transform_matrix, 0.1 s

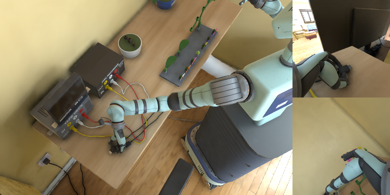R 489 -127 325, 7 99 12, 98 -9 19, 81, tips 13 -10 103, 18 89 104, 3 90 105. L 140 704 7, -21 61 -77, 94 33 0, 9, tips 15 -22 91, 15 -51 92, 6 -36 58. Base. Camera -211 701 1182, 41 -20 -89, -44 -90 0
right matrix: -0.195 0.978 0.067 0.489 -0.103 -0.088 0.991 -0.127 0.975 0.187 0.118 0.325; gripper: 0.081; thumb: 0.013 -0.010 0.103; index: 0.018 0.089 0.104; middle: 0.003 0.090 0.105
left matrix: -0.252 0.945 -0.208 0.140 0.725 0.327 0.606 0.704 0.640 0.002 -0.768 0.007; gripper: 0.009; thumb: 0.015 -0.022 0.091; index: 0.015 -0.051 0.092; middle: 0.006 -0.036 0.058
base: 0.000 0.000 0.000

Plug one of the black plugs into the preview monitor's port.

right matrix: -0.196 0.978 0.067 0.489 -0.104 -0.088 0.991 -0.127 0.975 0.187 0.119 0.325
left matrix: -0.252 0.945 -0.209 0.139 0.724 0.327 0.607 0.704 0.642 0.002 -0.767 0.028; gripper: 0.006; thumb: 0.014 -0.022 0.089; index: 0.016 -0.046 0.089; middle: 0.006 -0.036 0.055
